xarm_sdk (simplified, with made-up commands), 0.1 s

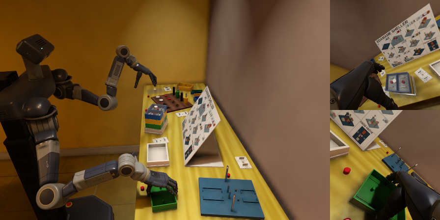R 551 -423 30, 13 -1 -99, 99 -3 13, 96, tips 15 -14 121, 21 105 124, 4 102 125, -13 102 121, -28 96 107. L 569 128 327, 0 0 -100, -100 0 0, 96, tips 15 12 123, 21 -106 124, 4 -106 125, -12 -107 122, -28 -104 102. Base. Camera 429 -1104 795, 18 87 -46, 98 -21 -2
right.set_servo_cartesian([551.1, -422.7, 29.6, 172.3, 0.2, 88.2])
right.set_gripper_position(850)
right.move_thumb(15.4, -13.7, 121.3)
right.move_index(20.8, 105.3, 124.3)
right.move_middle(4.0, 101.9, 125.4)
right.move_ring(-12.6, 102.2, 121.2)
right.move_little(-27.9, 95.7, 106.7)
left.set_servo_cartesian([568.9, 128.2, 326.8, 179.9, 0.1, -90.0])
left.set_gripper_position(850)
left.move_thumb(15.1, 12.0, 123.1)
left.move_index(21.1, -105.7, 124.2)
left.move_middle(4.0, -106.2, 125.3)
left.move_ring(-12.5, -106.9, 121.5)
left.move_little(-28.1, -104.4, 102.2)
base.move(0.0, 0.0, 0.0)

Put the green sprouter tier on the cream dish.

right.set_servo_cartesian([551.7, -418.8, 37.4, 172.4, 0.2, 87.9])
right.set_gripper_position(773)
right.move_thumb(15.1, -6.0, 122.7)
right.move_index(20.9, 94.7, 127.2)
right.move_middle(4.0, 96.3, 125.7)
right.move_ring(-12.6, 98.7, 122.0)
right.move_little(-28.3, 97.5, 105.8)
left.set_servo_cartesian([569.0, 128.1, 326.8, 179.9, 0.1, -90.0])
